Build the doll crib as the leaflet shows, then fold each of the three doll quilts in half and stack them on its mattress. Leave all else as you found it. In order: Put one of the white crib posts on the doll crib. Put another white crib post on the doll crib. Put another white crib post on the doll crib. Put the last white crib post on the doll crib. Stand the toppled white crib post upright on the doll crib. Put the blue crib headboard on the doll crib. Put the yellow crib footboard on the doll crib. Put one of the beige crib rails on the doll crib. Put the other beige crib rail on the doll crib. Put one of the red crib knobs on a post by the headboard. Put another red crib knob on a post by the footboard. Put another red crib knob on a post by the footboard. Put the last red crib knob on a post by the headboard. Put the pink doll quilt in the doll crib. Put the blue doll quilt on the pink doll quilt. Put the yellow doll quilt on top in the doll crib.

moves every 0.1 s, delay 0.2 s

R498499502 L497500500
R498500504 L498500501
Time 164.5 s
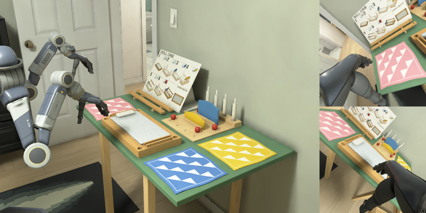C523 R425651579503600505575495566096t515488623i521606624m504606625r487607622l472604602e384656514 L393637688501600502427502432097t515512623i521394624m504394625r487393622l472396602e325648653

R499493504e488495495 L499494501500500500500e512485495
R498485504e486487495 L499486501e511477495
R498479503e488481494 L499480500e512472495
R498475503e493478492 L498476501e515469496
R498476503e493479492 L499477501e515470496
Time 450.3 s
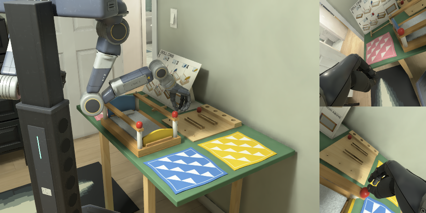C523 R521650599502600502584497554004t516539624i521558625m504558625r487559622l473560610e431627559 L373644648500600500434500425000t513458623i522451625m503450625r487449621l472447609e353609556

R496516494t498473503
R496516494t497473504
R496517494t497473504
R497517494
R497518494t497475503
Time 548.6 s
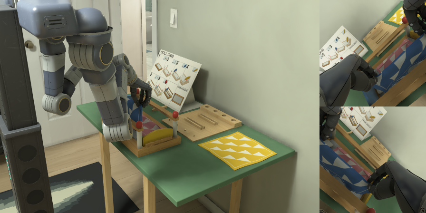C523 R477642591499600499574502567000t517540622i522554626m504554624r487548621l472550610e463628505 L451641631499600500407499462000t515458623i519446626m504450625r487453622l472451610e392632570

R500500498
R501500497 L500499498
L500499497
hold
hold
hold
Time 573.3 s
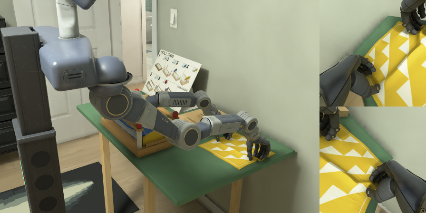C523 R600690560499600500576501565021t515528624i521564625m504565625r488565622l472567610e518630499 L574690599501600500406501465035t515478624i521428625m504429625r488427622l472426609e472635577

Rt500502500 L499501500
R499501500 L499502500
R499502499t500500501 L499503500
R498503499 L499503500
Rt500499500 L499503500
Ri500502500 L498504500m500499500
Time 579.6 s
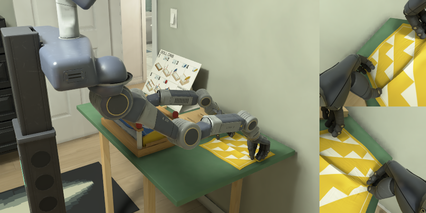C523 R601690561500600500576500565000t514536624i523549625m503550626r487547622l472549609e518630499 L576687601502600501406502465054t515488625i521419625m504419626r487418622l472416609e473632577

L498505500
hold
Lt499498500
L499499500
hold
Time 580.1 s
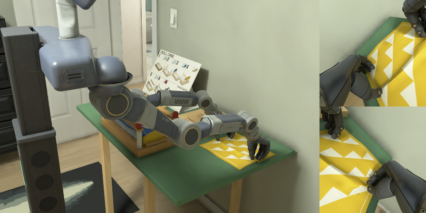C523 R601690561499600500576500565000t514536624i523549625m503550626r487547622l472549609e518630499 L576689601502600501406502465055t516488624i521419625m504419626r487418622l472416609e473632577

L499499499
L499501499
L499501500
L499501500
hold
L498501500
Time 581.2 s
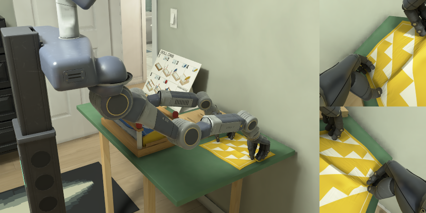C523 R601690561500600500576500565000t514536624i523549625m503550626r487547622l472549609e518630499 L576690601502600501406502465055t516488624i521419625m504419626r487418622l472416609e474632577

hold
Lt499499500
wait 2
Lt500492500i500508500m500509500r500509500l500509500
Lt500488500i500512500m500512500r500512500l500512500
Li500511500m500507500r500511500l500510500
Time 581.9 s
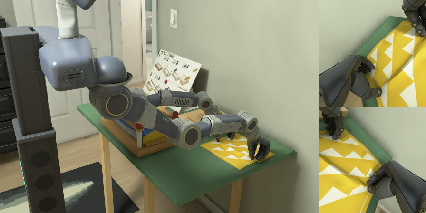C523 R601690561500600500576500565000t514536624i523549625m503550626r487547622l472549609e518630499 L577690601502600501406502465055t515488625i521419625m504419626r487419622l472417609e474631578

Lt500501500i500505500m500505500l500505500
Lt500494499m500502499r500505500l500506500
Lt501484497i500506498m500505498r500505500
Lt500491500i500501500m500501500r500499500l500499500
Lt500491499i500503500m500502500r500503500l500503500
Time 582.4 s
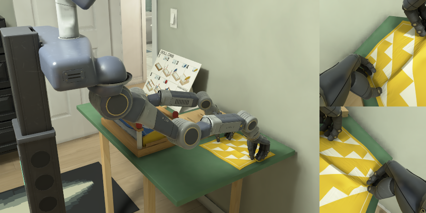C523 R600690561499600500576500565000t514536624i523549625m503550626r487547622l472549609e518630499 L576690601502600501406502465041t515486625i521431625m504431625r487433622l472431609e474631578

L499502500t500496500i500498501m500499501r500499500l501500500
Lt500486497i500504499m500503499r500504500l500504500
Lt500495499i500501500m499500500r500499500l500499500
Lt501488498i500504499m500502499r500504500l500503500
L499502500t500499501i500498501m500499501r500498500l500498500
Lt501492499i500501500m500501500r500503500l500503500
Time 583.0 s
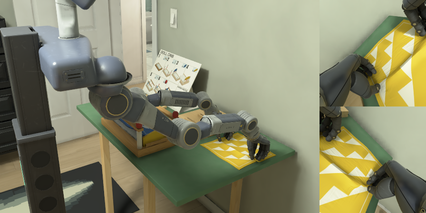C523 R600690561500600500576500565000t514536624i523549625m503550626r487547622l472549609e518630499 L576690601502600501406502465028t515477624i521436625m504434625r487436622l472434609e474632578

L498503500t500498501i500495501m500498501r500495500l500495500
L498503500t500497500m500498500
Li500497500
Lt500497500
Lt500496500
hold
Lt500495499
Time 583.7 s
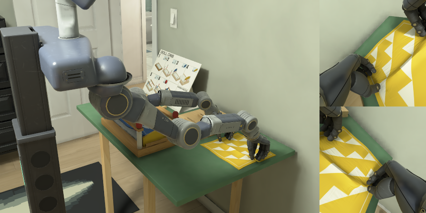C523 R600690561500600500576500565000t514536624i523549625m503550626r487547622l472549609e518630499 L577690601502600501406502465030t515477625i521432625m504432625r487432622l472430609e474631578

hold
hold
Lt501494499
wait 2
Lt501494499
L498503500500500500500t501493499
L498503500499500501500
L499503500
hold
L499503500t501493499
hold
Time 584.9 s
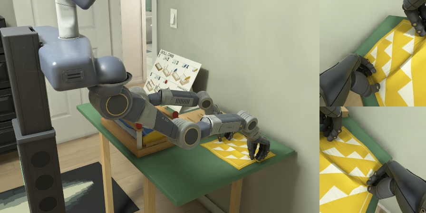C523 R600690561500600500576500565000t514536624i523549625m503550626r487547622l472549609e518630499 L576690601501600500406501465029t515476625i521432625m504432625r487432622l472430609e475630578

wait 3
L499503500500500500500t501492498
L499503500500500501500
L499503500500500501500
L498502500500500501500
L497502500t500504501i500498501m500498501
L497503500t499506502
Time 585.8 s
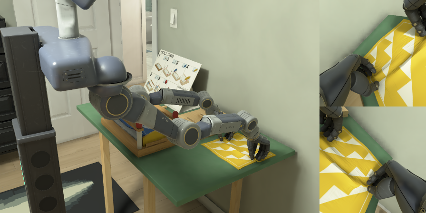C523 R601690561499600500576500565000t514536624i523549625m503550626r487547622l472549609e518630499 L577691601500600500406500465021t516469623i521433625m504433625r487432622l472430609e476629578

Li500497501
L497504500m500498501
Lt500503500
Li500496501m500497501
hold
Lt500503500i500495501
hold
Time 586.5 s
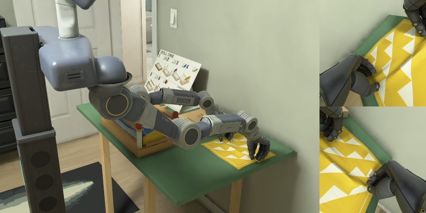C523 R600690561500600500576500565000t514536624i523549625m503550626r487547622l472549609e518630499 L577691601500600500406500465026t515474624i521434625m504433625r487432622l472430609e476629578

Lt500496501i500503501m500504501r500506500l500505500
Lt500496500i500504500
Lt500495500i500505500m500505500r500506500l500505500
L496504499t500494500i500506500m500506500r500506500l500506500
Li500505500m500501500r500506500l500506500
Lt500495500i500506500r500506500l500506500
Lt500494500i500506500r500506499l501506500
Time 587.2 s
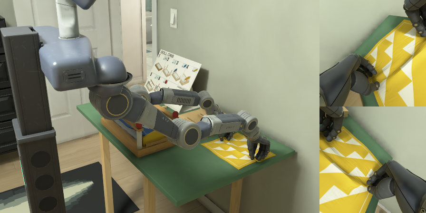C523 R601690561499600500576501565000t514536624i523549625m503550626r487547622l472549609e518630499 L577690601500600500406500465019t515471625i521439626m504435626r487439622l472436609e476628578

Lt500494500i500506500r500506499l501506500
Lt500494499i500507499r501506500l500506500
Lt500493500i500503499r501505500l500506500
Lr500504500l500505500
Lt500493500
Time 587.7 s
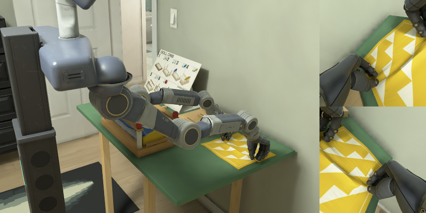C523 R600690561499600500576500565000t514536624i523549625m503550626r487547622l472549609e518630499 L577690601500600500406500465009t515463625i521444627m504436626r487449622l472446610e476629578

Lt500492499
Lt500492497i499507498m500502499r500496500l500495500
Lt501482493i499514496m500507498r500497500l500497500
Lt502475490i499518494m500509498
Lt502479491i499517493m500507498
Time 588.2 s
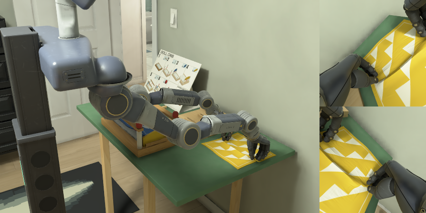C523 R600690561500600500576500565000t514536624i523549625m503550626r487547622l472549609e518630499 L577690601500600500407500464003t516458626i521444626m504436625r487452621l472450610e476629578

hold
hold
hold
Li496515494
L498499500500500500500
L497499500
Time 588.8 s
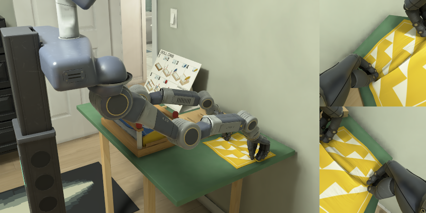C523 R600690561499600500576500565000t514536624i523549625m503550626r487547622l472549609e518630499 L577690601500600500407500464000t514450623i524447626m504441625r487450622l472448610e476629578

L496498500500500501500
L496495499
L498493499i499517493
L499493500
L499493500
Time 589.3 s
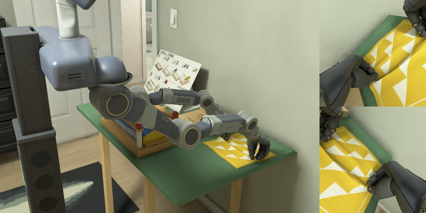C523 R601690561499600500576501565000t514536624i523549625m503550626r487547622l472549609e518630499 L576689601499600500407499464000t513450623i521446627m504441624r487450622l472448610e475630578

hold
Li496512495
hold
Li498511495
L499498500t506489495i500510496m501503498r500499500l500499500
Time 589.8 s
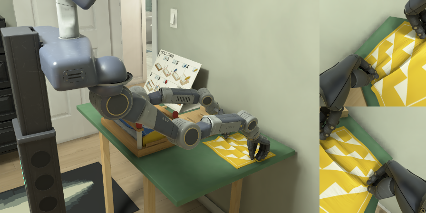C523 R601690561499600500576501565000t514536624i523549625m503550626r487547622l472549609e518630499 L576687601499600500407499464000t512446621i522451625m504441624r487450622l472448610e475630578

L499497499500500499500t505507502i501495501m501494500r500489502l499490502
L498496499500500498500t504525504i501477502m500482501r500478501l498478502
L497496499501500498500t503538504i502467501m500478501r500469500l500470499
L498496499t504534503i501471500r500478499
L499497499500500499500t500523499i499485498l501488498
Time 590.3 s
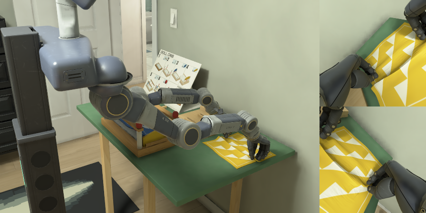C523 R601690561499600500576501565000t514536624i523549625m503550626r487547622l472549609e518630499 L576686601500600500407500465000t511451622i521446625m504433625r487439623l471437612e474631578

Lt500511499l501496499
hold
hold
hold
hold
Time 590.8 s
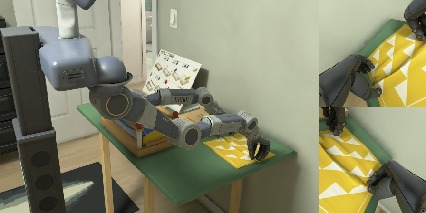C523 R601690561499600500576501565000t514536624i523549625m503550626r487547622l472549609e518630499 L576685601502600500407502464058t515489624i521416625m504417626r487417622l472414609e473632577

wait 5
L499501500
L499503500
L498504500
L498504500
L498505500
L499505500
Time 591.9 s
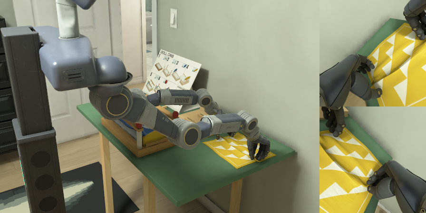C523 R601690561499600500576501565000t514536624i523549625m503550626r487547622l472549609e518630499 L576687601502600500407502464058t515489624i521416625m504417626r487417622l472414609e473632577

L499504500
hold
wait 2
L498500499
L499501499
L499501499
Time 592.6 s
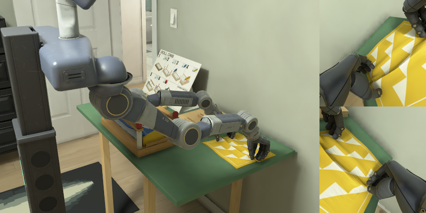C523 R601690561499600500576501565000t514536624i523549625m503550626r487547622l472549609e518630499 L576689601502600500407502464058t515489624i521416625m504417626r487417622l472414609e473632577

L499501500
L499501500
L499501500
hold
hold
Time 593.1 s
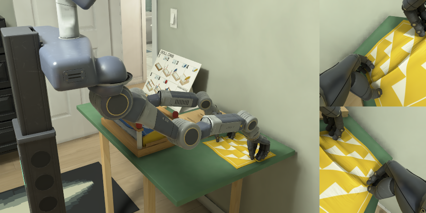C523 R601690561499600500576501565000t514536624i523549625m503550626r487547622l472549609e518630499 L576690601502600500407502465058t515489624i521416625m504417626r487417622l472414609e474632577

L498501500t500506500i500495500m500493499r500494499l501497500
L496501499t501515499i500487500m500484499r500487499l501491498
L495501499t501518499
L495501498t501517499m500493500l499493498
L495501498t500511499m500500501
L496501499
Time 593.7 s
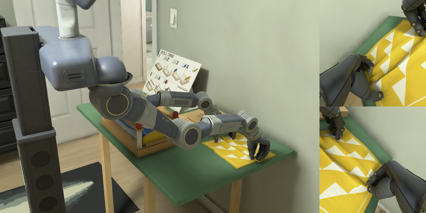C523 R601690561499600500576501565000t514536624i523549625m503550626r487547622l472549609e518630499 L576691600502600500407502464082t515500624i521405625m504404625r487405621l473406607e473633577

L496501499i500502500m500501500
L495502499t500491502i500505501m500503500r501505500l500503501
L495502498t500481503i499509501m500505500
L495502498t500472503i499512501m500507500
L496502499t501476502i500508500
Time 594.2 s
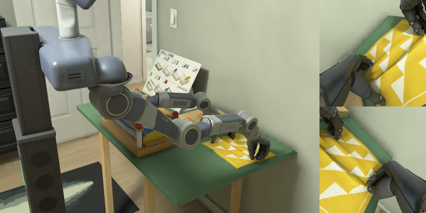C523 R601690561499600500576501565000t514536624i523549625m503550626r487547622l472549609e518630499 L574691600502600500407502464091t515509624i521406625m504402625r487405621l472406607e471635577

Lt501483501r500502500l499499500
Lt501491500i500499500m500502500r500504500l499500500
Lt501494499i500498500r500504500l500501500
Lt501496500i500497500m500501500r500503500
Lt500496500r500503500l500502500
